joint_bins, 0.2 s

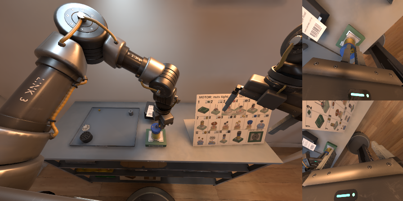R joints 150 41 -113 133 -74 44 -141, 359 -268 340, 0 0 -100, -63 -77 0, 110. L joints 118 -5 -116 106 -56 19 -41, 435 -12 141, 0 0 -100, -88 -48 0, 13. Torso joints 687. Base. Camera 132 8 590, 73 8 -67, 11 -99 0

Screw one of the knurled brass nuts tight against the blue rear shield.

129 129 128 129 128 128 128 255 125 129 132 127 122 127 163 1 128 128 128 128
